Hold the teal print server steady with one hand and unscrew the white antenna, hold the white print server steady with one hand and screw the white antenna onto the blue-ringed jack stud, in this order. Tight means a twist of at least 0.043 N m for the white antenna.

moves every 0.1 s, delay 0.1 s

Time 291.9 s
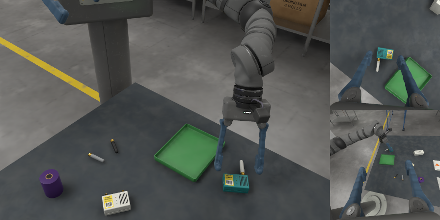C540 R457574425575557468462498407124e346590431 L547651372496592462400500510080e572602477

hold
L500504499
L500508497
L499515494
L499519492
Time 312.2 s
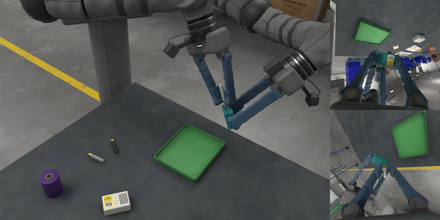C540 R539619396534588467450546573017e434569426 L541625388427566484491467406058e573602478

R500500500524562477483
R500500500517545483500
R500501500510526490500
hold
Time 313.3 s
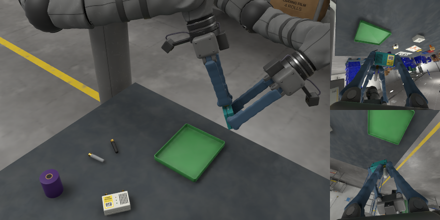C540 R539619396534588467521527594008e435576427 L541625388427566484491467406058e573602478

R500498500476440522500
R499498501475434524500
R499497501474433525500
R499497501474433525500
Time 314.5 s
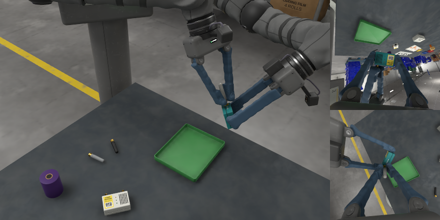C540 R539619396534588468423506437008e434559428 L541624388426566484491467406058e573602478

R499499501474433525500
R499499501474433525500
R499499501474433525500e499491502
R499498501474433525500
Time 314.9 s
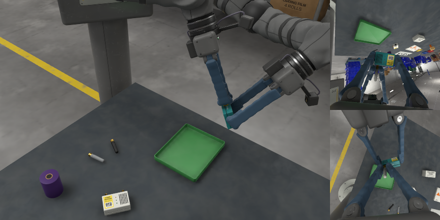C540 R539619396534588467492468406008e435554429 L541624388426566484491467406058e573602478

R499498500474432525500
R499498500474432525500
R499498500474432525500
R499498500474433525500
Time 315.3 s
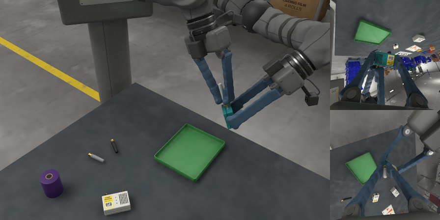C540 R539619396534588467567453443008e435552430 L541624388426566484492467406058e573602478

R499498500474433525500
R499498500474433525500
R499498500474433525500
R499498500475437524500
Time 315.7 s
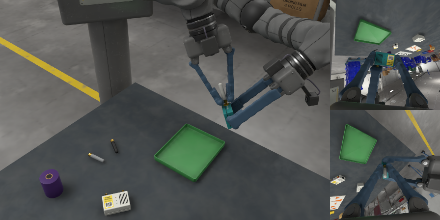C540 R539619396534588468594472521008e435549431 L541624388426566484492467406058e573602478

R500498500482454517500
R500498500490475509500
hold
hold
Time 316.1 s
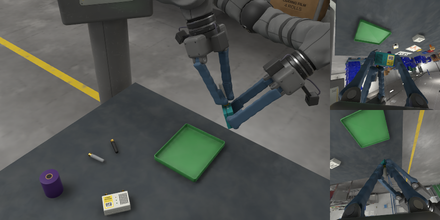C540 R539619396534588468568501573008e436547432 L541624388426566484491467406058e573602478

hold
R500500500500501500510
R501501499501503499509
R501501499503508497500
R500501499506515494500
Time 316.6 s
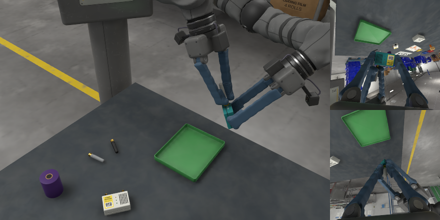C540 R539619396534588467567502574008e436547432 L541624388426566484491467406058e573602478

R500501500512531488500
R500501501518547482500
R500500501523559478500
R500500500525564477500
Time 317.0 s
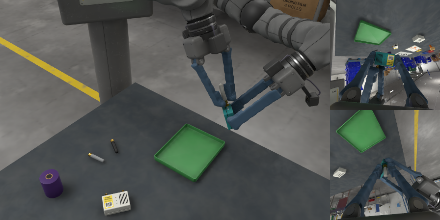C540 R539619396534588467585486550017e436548431 L541625388427566484491467406058e573602478

R500500500525565476500
R500501500525566476500
R500500501525566475500e497511495
R499500500525566476500
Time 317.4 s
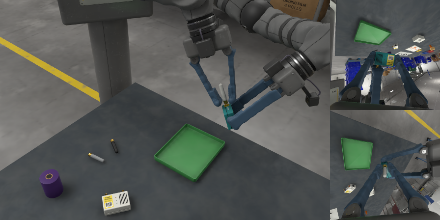C540 R539619396534588467587457474017e436550431 L541625388427566484491467406058e573602478

R500500499525565475500
R500501499525565476500
R500500500525565475500
R500500500525566476500
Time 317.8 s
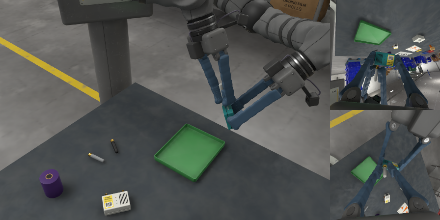C540 R539619396534588467529457414017e435554429 L541625388427566484491467406058e573602478

R500500500525566476500
R500500500525565476500
R500501500525565475500
R500500500525565475500
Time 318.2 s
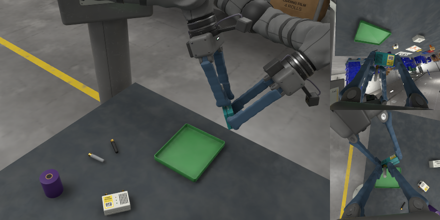C540 R539619396533588467451487414017e435557428 L541625388427566484491467406058e573602478

R500500500525566476500
R500500500525566476500
R500500500525566476500
R500501500525565476500
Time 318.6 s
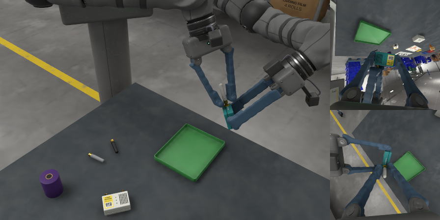C540 R539619396534588467407525473017e434561427 L541625388427566484491467406058e573602478

R500500500525565476500
R500500500525565476500e501521498
R500500500525566476500
R500501500525566476500
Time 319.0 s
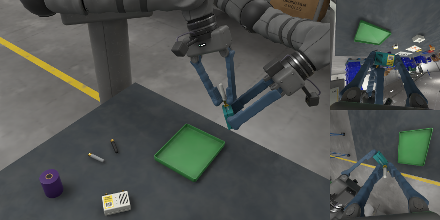C540 R539619396534588467427546550017e434567427 L541625388427566484491467406058e573602478

R500501500525566476500
R500500500524562477483
R500500500517545483500
R500500500510526490500
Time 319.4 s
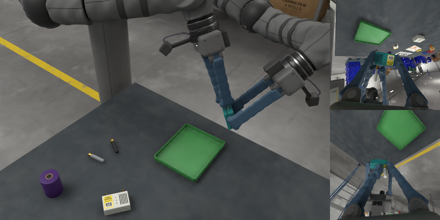C540 R539619396534588467497536593017e435574427 L541625388427566484491467406058e573602478

hold
hold
R500500500
hold
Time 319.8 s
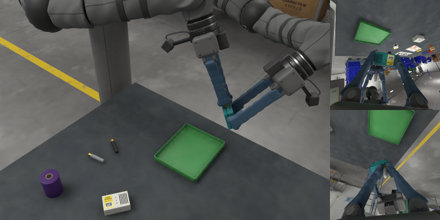C540 R539619396534588467521527594008e435576427 L541625388427566484491467406058e573602478

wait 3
R500499500491479508500
R500499500483457516500
R499498501476440522500
R499498501475434524500
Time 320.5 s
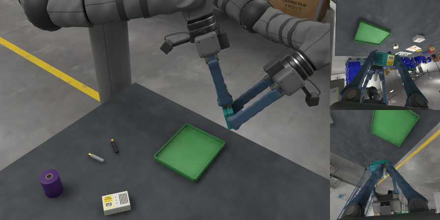C540 R539619396534588467501535594008e435574427 L541625388426566484491467406058e573602478

R499497501474433525500
R499497501474433525500
R499497501474433525500
R499498501474433525500
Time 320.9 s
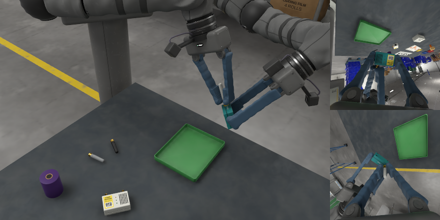C540 R539619396534588467429547553008e434567426 L541624389426566484491467406058e573602478

R499498501474433525500
R500498501474432525500
R500498501474432525500
R499498501474432525500
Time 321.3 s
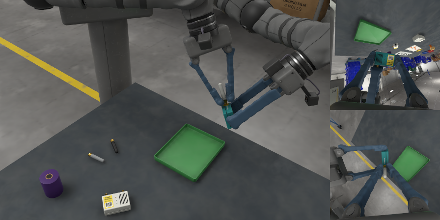C540 R539619396534588467407526473008e434561427 L541624389426566484491467406058e573602478

R499498501474433524500
R499498501474433524500
R499498501474433525500
R499498501474433525500
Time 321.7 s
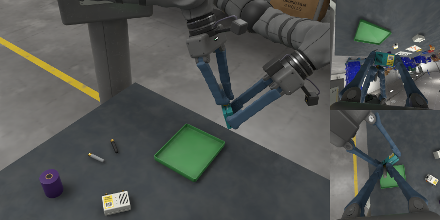C540 R539619396534588467452486413008e434556428 L541624388426566484491467406058e573602478

R499498501474433525500
R499498500474432525500
R499498500474432525500
R499498500474432525500
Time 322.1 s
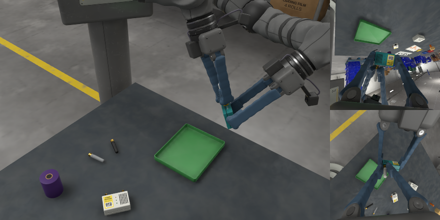C540 R539619396534588467532457416008e435552429 L541624388426566484491467406058e573602478

R499498500474433525500
R499498500474433525500
R499498500474433525500
R500498500473433525500
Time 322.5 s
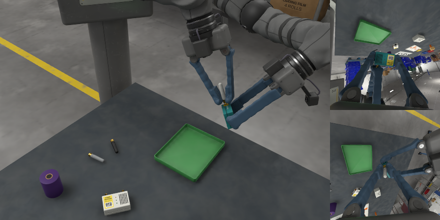C540 R539619396534588468589458480008e435549431 L541624388426566484491467406058e573602478

R500498500473433525500
R500498500475436524500
R500498500482454517500
hold
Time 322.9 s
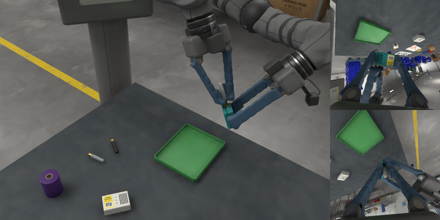C540 R539619396534588467581490558008e436547432 L541624388426566484491467406058e573602478

hold
R499498500499498501500
hold
hold
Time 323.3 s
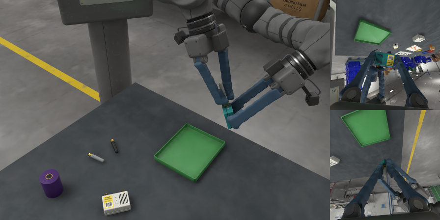C540 R539619396534588467567502574008e436547432 L541624388426566484491467406058e573602478

hold
R500500500500501500510
R501501500501503499509
R501502499503508497500
R500501499506515494500
R501500501512531488500
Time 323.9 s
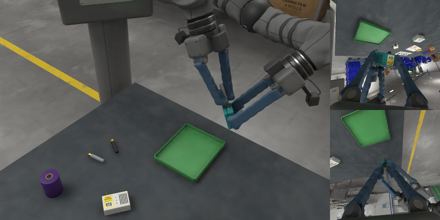C540 R539619396534588467569501572016e436547432 L542625389426566484491467406058e573602478

R500501501518548482500e498507497
R500501501523559478500
R500501500525564476500
R500500500525565476500
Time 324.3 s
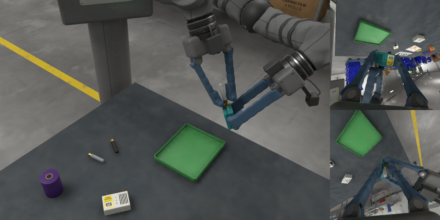C540 R539619396534588467592477533017e436549431 L541625388427566484491467406058e573602478

R500500500525566476500
R500500500525565476500
R500500500525565475500
R500500500525565475500
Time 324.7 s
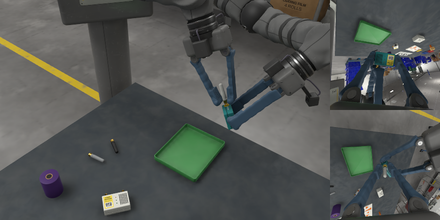C540 R539619396533588467577454455017e435551430 L541625388427566484491467406058e573602478

R500500500525566475500
R500500500526566476500
R500500500525566476500
R500501500525565476500
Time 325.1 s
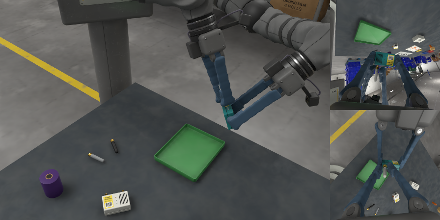C540 R539619396534588467509462408017e435554429 L541625388427566484491467406058e573602478

R500500500525565476500
R500500500525565475500e498515495
R500500500525566475500e498516496
R500500500525566476500e499517496
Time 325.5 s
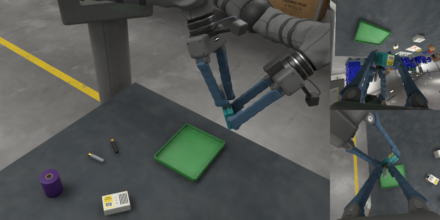C540 R539619396534588468435497424017e434557428 L541625388427566484491467406058e573602478

R500500500525566476500
R500500500525565476500
R500501500525565476500
R500500500525565476500
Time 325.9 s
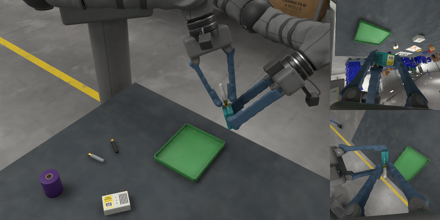C540 R539619396534588467406533493017e434563427 L541625388427566484491467406058e573602478

R500500500525566476500
R500500500525566476500
R500501500525566476500
R500501500525565476500
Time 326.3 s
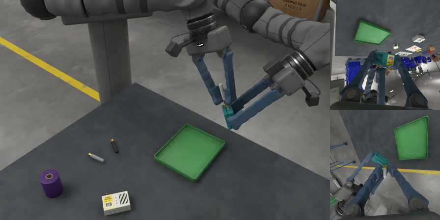C540 R539619396534588467442547566017e434568426 L541625388427566484491467406058e573602478

R500500500524562477483
R500500500517545483500
R500500500510526490500
hold
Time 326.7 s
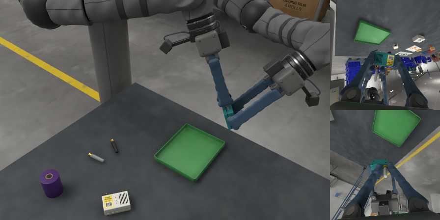C540 R539619396534588468512530595017e435574426 L541625388427566484491467406058e573602478

R500500500501503499500
hold
hold
hold
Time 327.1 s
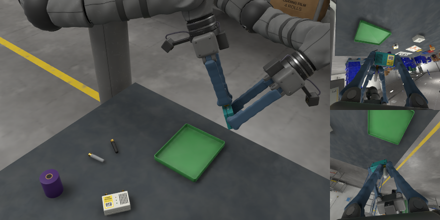C540 R539619396534588467521527594008e435575427 L541625388427566484491467406058e573602478

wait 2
R500499500492479508500
R500498500483457516500
R499498500477439522500
R499497501475434524500
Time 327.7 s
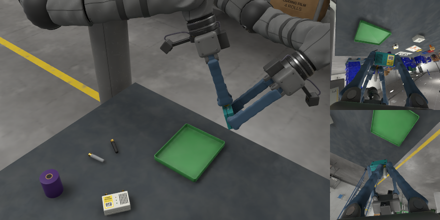C540 R539619396534588467501534594008e435573427 L541625388426566484491467406058e573602478

R499497501474433525500
R499497501474433525500
R499497501474433525500
R499498501474433525500
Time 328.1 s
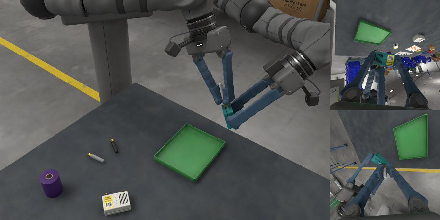C540 R539619396534588467429547553008e434566427 L541624389426566484491467406058e573602478

R499498501474433524500
R500498502474432525500
R499498501474432525500
R500498501474432525500
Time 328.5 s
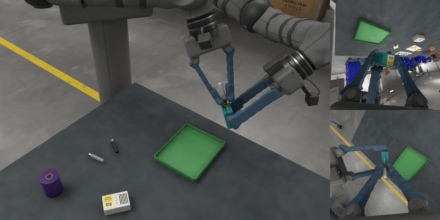C540 R539619396534588467407526473008e434561427 L541624388426566484491467406058e573602478

R499498501474433525500
R499498501474433525500
R499498501474433525500
R499498501474433525500
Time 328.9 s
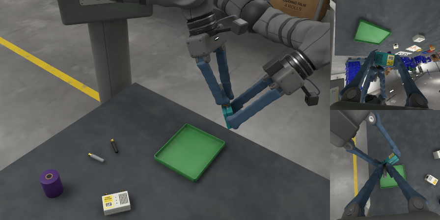C540 R539619396534588467453486413008e434556429 L541624388426566484491467406058e573602478

R499498501474433525500
R499498501474432525500
R499498501474432525500
R499498500474433525500
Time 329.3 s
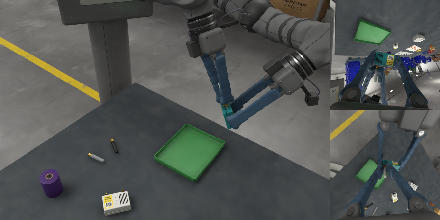C540 R539619396534588467532456416008e435552430 L541624388426566484491467406058e573602478

R499498500474433525500
R499498500474433525500
R499498500474433525500
R499498500474433525500
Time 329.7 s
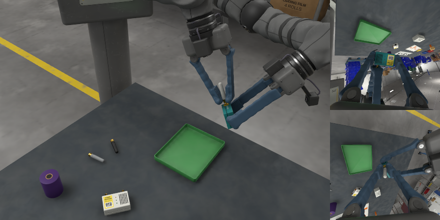C540 R539619396534588467589458480008e435549431 L541624388426566484492467406058e573602478

R499498500474433525500
R499498500475436524500
R500498500482454517500
R500498500490475509500
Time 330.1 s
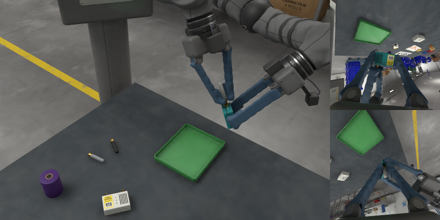C540 R539619396534588468581490558008e436547432 L541624388426566484491467406058e573602478

hold
hold
hold
hold
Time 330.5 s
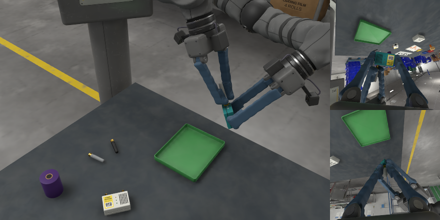C540 R539619396534588467567502574008e436546432 L541624388426566484491467406058e573602478

R500499500500501500510
R500501499501503499509
R500501499503508497500
R500501499506515494500
R500500500512531488500
R500501501518547483500e499507497
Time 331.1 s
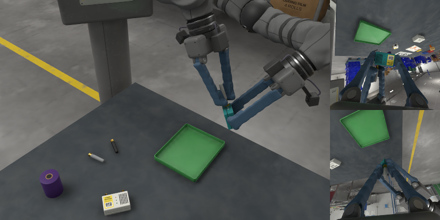C540 R539619396534588467572498569017e436547432 L541625388427566484491467406058e573602478

R500501501523559478500
R500500500525564477500
R500500500525565476500
R500500500525566476500
